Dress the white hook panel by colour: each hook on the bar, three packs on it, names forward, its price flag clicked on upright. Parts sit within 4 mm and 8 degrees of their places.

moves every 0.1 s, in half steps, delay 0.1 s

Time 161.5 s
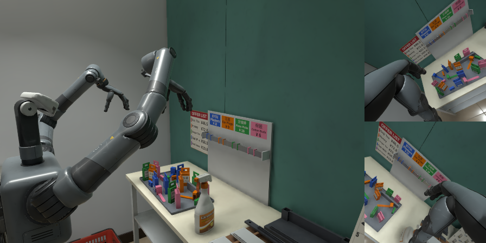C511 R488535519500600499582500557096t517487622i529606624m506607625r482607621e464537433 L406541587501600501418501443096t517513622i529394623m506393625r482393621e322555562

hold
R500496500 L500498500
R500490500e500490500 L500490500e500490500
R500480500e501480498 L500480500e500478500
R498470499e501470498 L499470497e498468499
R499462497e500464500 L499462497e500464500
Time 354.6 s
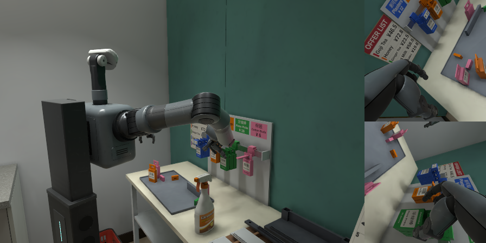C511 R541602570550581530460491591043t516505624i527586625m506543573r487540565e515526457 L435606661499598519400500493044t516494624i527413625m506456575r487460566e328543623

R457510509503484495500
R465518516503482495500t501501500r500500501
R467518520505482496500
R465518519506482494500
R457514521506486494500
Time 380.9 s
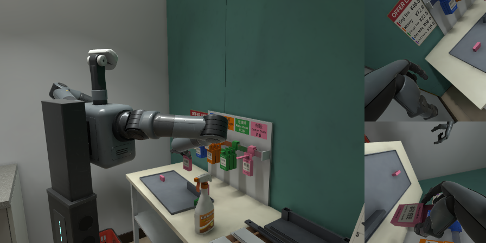C511 R504608582545582535449491586031t516513624i526576625m506545564r487542557e522542465 L402604676497599510405500468044t516494624i527413625m506456575r487460566e321520609

R586490412500506500500
R564492434500506500500
R539496458
R529498471
R528498473500502500500
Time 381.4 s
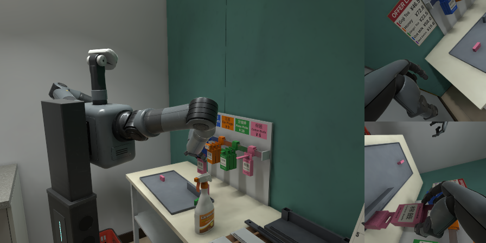C511 R520606566546582534452491587031t516513624i526576625m506545564r487542557e512529450 L402604676497599510405500468044t516494624i527413625m506456575r487460566e321520609

R528496473500504500500
R527494474
R526498473498502499500
R522500476e491496488
R516500482e489502487
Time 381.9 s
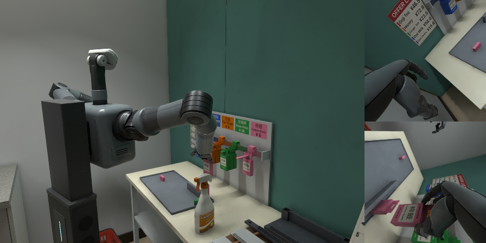C511 R527605560547582532455492589031t516513624i526576625m506545564r487542557e508524447 L402604676497599510405500468044t516494624i527413625m506456575r487460566e321520609

R516500482e488506481
R514502481e487506483
R513500482500502500500e489506487
R513500482e488504488
R514498485e488502488
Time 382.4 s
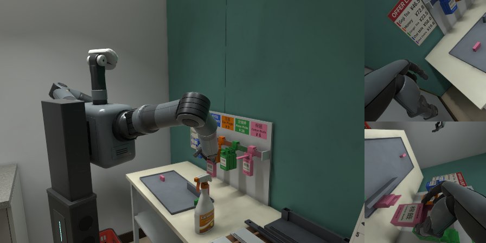C511 R530605555547582532455491589031t516513624i526576625m506545564r487542557e505526444 L402604676497599510405500468044t516494624i527413625m506456575r487460566e321520609

R514500485e490502489
R516498486502502501500e490502489
R516498486
R514498485500502500500
R518498483
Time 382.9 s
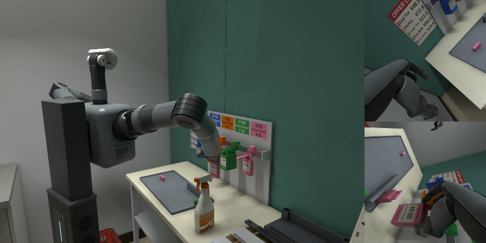C511 R534604551547582532456490589031t516513624i526576625m506545564r487542557e502526441 L402604676497599510405500468044t516494624i527413625m506456575r487460566e321519609

R542496458500502500500
R571490433500504500500
R580490441500506500500
R574494468
R556498497
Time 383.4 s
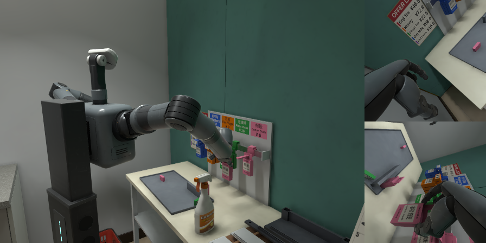C511 R551602539548582531459490591031t516513624i526576625m506545564r487542557e498527437 L402603676497599510405500468044t516494624i527413625m506456575r487460566e321519609

R540500515
R519500514
hold
hold
hold
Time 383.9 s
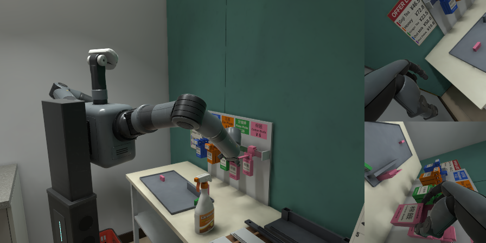C511 R556602541548582531459490591031t516513624i526576625m506545564r487542557e501527440 L401604676497599510405500468044t516494624i527413625m506456575r487460566e321519609

R502500501500502500500
R504500505
R507500507500502500500
R512500507498504499500
R520500513
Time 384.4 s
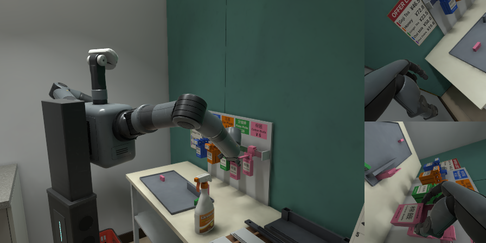C511 R558602542549582529461491592031t516513624i526576625m506545564r487542557e503526442 L402604676497599510405500468044t516494624i527413625m506456575r487460566e321519609

R529498518501502498500
R534498521
R536500522
R534500521
R531500519500500500500
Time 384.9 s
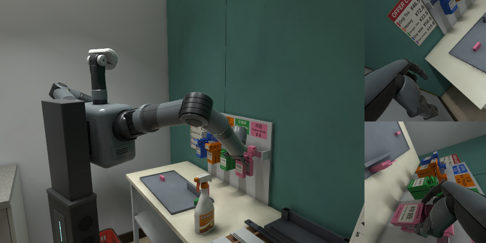C511 R566602548549582529462490592031t516513624i526576625m506545564r487542557e509525448 L402604676497599510405500468044t516494624i527413625m506456575r487460566e321519609

R520500513
R511502505
R504502500
hold
hold
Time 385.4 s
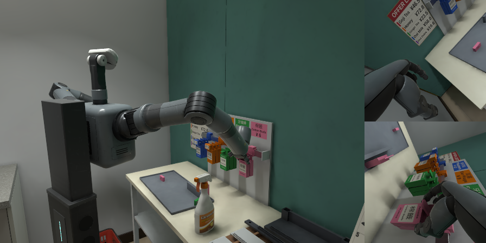C511 R570603549549582529462490592031t516513624i526576625m506545564r487542557e511525451 L402604676497599510405500468044t516494624i527413625m506456575r487460566e321519609

Rt502508499i499492499 L509510489500506500500t500499500i500501500
R500500500499500502500t501503500i500497500 L523524474498512499500t500493500i499506500
Rt500499500i500501500 L543542453497520498500t500490500i499510500
R500500500500500500500i500501500 L558558435496526495500t500490500i499510500
Rt500498500i500502500 L569564422496530495500t500491500i499511500
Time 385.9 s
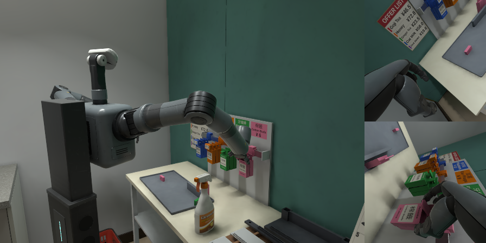C511 R570603549549582529462491592033t516511624i526578625m506545564r487542557e511525451 L410612667500600508402501481030t516486624i526422625m506456575r487460566e321526613

R498500499t500498500i500502500 L573564418495532497500t500493500i499506500
R490496496t500495500i501507500m500500502r500499501 L575558415495530497500t500493500i499507500
R482494491t500494500i501508500m500499505r500499505 L578552414495526497500t500501500i499506499
R468488480t500497500m500498507r500499505 L578544414497524498500t501496499i499510498m500500498r500500498
R455484470m500499507r500499506 L580538411497522498500t500497500i500501500m500501500r500500501
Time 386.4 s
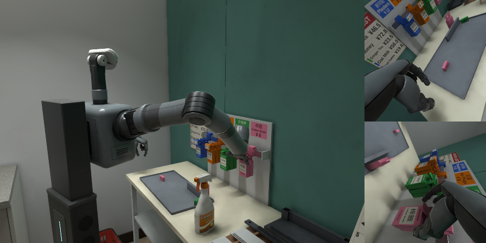C511 R566602547549582529462491592042t516506624i527586625m506544568r487541561e508526448 L431628644503600503400503507017t517479624i525435625m506456575r487460566e326549621

R454482460498506503500m500500506r500499505e456494457 L581532409497518498500t500497500i500501500r500500501
R462484451496516510500e455486463 L582526407498516499500i500496500m500500501
R481492439491528518500r500500502 L583520406498514499500t500499500i500498500
R501494430490538524500 L586514405498510499500
R514500420492546533500r500500501 L586512405500510500500
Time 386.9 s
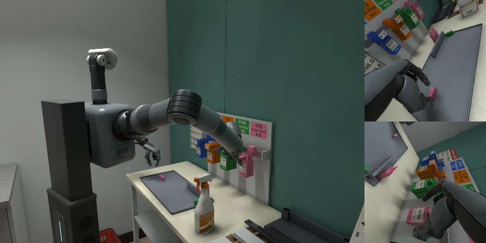C511 R558598530542590512486493599043t516506624i527586625m506544574r487540566e497521438 L456635617504600500403504522015t517475624i525433625m506456575r487460567e341572625

R524502411493554538500 L588510406501510498500
R530502408497556540500 L587508403499508497500
R530502408499556539500 L587508403498508499500
R528502412503554537500 L587508403500510500500e603546485
R524504419505550534500 L587510403500510500500
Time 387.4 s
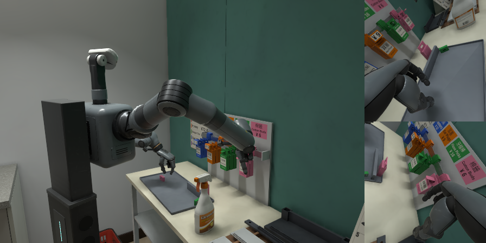C511 R564599508513599498533498594043t516506624i527586625m506544574r487540567e490515437 L478637594504600499404504529015t517475624i525433625m506456575r487460567e367589623

R519504439506538525500 L587510403498508499500
R512502461505524515500 L587508403499508497500
R504500482 L586508402499510497500
R500500496499502502500 L584510404498510499500
R500500500 L585512407498508499500
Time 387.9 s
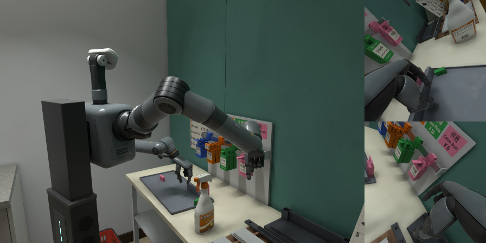C511 R566600498499600500551500586043t516506624i527586625m506544574r487540567e489514437 L502640567504600498407504537015t517475624i525433625m506456575r487460567e395595612

L581514414499508497500
R500500500500500500500 L555530440499506497500
L527542472
L507532493
L499512502
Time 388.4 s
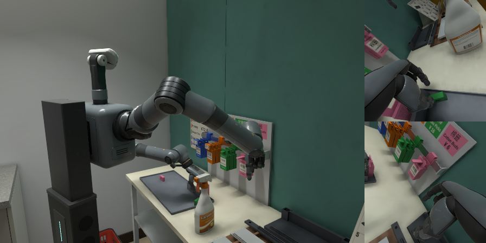C511 R567600498499600500551501586043t516506624i527586625m506544574r487540567e489514437 L515647554504600497409505541014t517475624i525433625m506456575r487460567e409596601

hold
L501500503500500500500
hold
L500502500
L497508501
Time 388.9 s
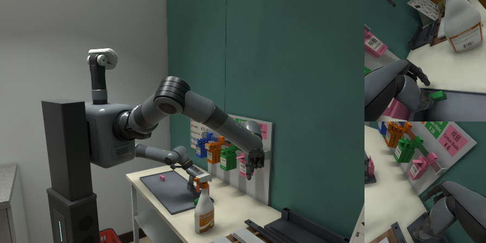C511 R567600498499600500551501586043t516506624i527586625m506544574r487540567e489514437 L515648554504600497409505541014t517475624i525433625m506456575r487460567e409597601

L497516501
L500528500
L502536501t500497500i500502500
L502534501t500495500i500504500
L500524500500502500500t500495500i500504500
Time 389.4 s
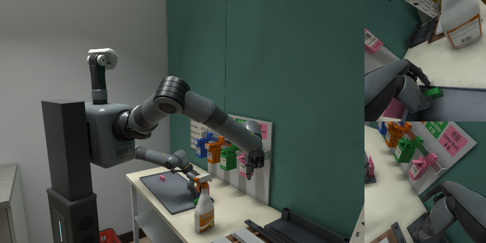C511 R567600498499600500551501586043t516506624i527586625m506544574r487540567e489514437 L515655554504600497409505541011t517473624i525435625m506456575r487460567e409598599

Lt500496500i500505500
Lt500496500i500505500
Lt500496500i500505500
Lt500496500i500505500
Lt500499500i500501500
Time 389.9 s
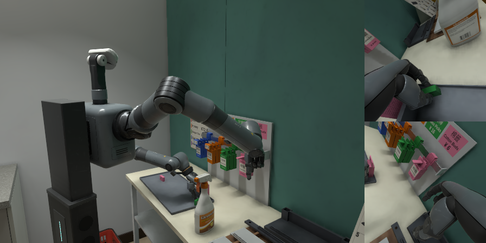C511 R567600498499600500551501586043t516506624i527586625m506544574r487540567e489514437 L515656554504600497409505542003t517468624i525441625m506456575r487460567e409598598

Lt501495498i500505498m500500499r500500499
L499496502t501489497i499510496m500500497r500500497
L495476504500506500500t501487496i499512495
L490456513500516500500m500500497r500500497
L477462530500538500500t503488496i499512495m500500497r500500497
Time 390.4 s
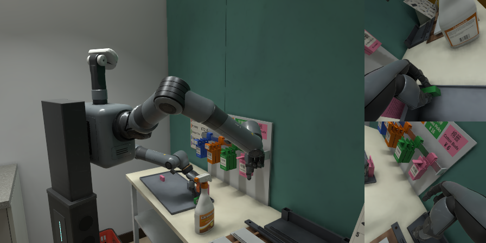C511 R567600498499600500551501586043t516506624i527586625m506544574r487540567e489514437 L513652555504600497412505547000t515466623i524442624m506456572r487460564e408596602

L465478546500560500500m500500497r500500497
L459484555499572502500m500500497r500500497
L461484556499574502500
L460486553499574502500m500500497r500499497
L460490550499572502500
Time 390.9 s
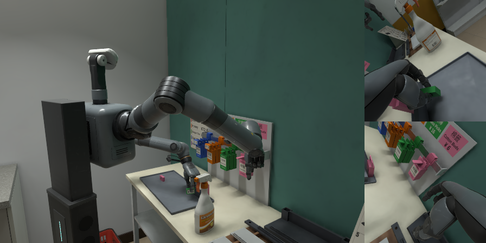C511 R567600498499600500551501586043t516506624i527586625m506544574r487540567e489514437 L503647569502600496455505589000t515466623i524442624m506456567r487459559e410583614

L465500542499562502500m500500497r500499498
L474516531499546502500
L487530518499524502500t504488497m500499498r500499499
L494536506499508502500
L497524501
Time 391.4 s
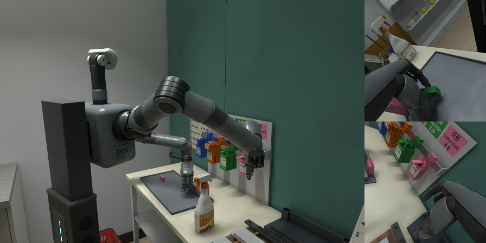C511 R567600498499600500551501586043t516506624i527586625m506544574r487540567e489514437 L497652575500600494488505599001t516466623i524442624m506455564r486458557e414582611

L500508500
hold
hold
L500502500501498498500
L500506500503494499500
L499512502503488499500
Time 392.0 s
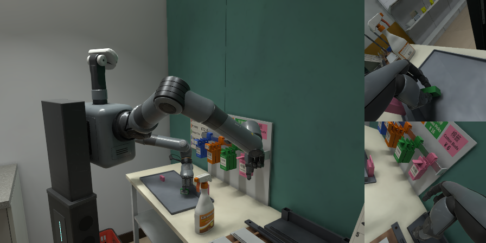C511 R567600498499600500551501586043t516506624i527586625m506544574r487540567e489514437 L498653575500600495487505599001t516466623i524442624m506455564r486457557e414583611

L497514501501484498500
L497512501501486498500t504487496
L500508500500492500500
L500504500500496500500
L501502498
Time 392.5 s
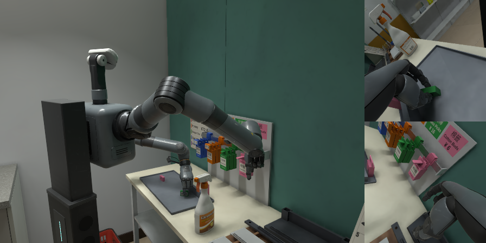C511 R566600498499600500551501586043t516506624i527586625m506544574r487540567e489514437 L497656576501600496477504597001t516466623i524442624m506455564r486457557e411585612

hold
hold
Lt503490497i499509497
Lt501497499i500503499
Lt500501500i500499500
